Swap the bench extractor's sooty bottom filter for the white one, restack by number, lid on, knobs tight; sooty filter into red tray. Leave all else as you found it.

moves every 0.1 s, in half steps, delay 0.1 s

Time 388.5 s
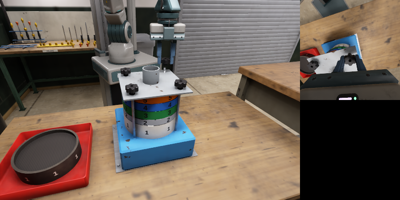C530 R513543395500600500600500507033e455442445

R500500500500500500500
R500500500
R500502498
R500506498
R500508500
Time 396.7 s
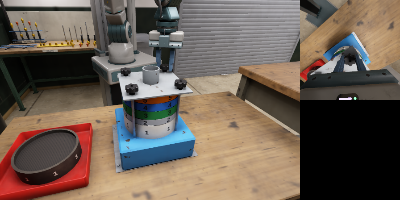C530 R513548394500600500593500463033e459442444

R498500500500618500500
R498500500500618500500
R498500500500618500500
R498500500500618500500
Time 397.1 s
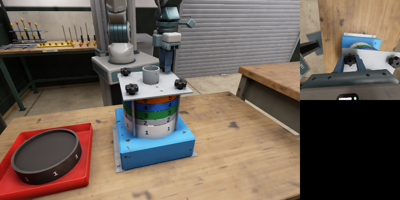C530 R513548394500600500531500405033e464441448

R498500500500618500500
R498500500500618500500
R498500500500618500500
R498500500500618500500
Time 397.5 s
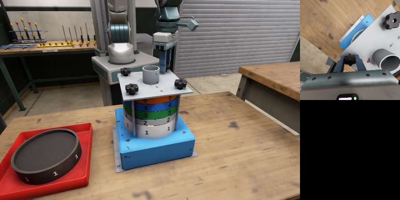C530 R513549394500600500447500415033e468440450

R498500500500618500500e510498506
R498500500500618500500
R498500500500618500500
R498500500500618500500
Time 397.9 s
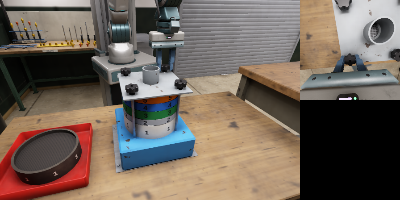C530 R513549394500600500401500486033e471439452

R498500500500618500500
R498500500500618500500
R498500500500618500500
R498500500500618500500
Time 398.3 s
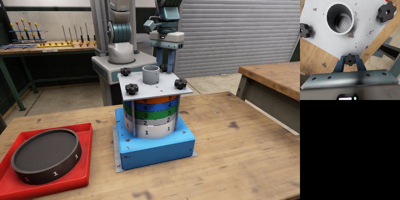C530 R513549394500600500426500567033e474439454

R498500500500616500500
R498500500500618500500
R498500500500618500500
R498500500498592500500
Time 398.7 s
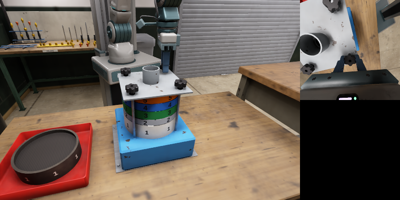C530 R513549394500600500492500600033e477439456

R498500500498546500500
R498500500500512500512
Re493500498
hold
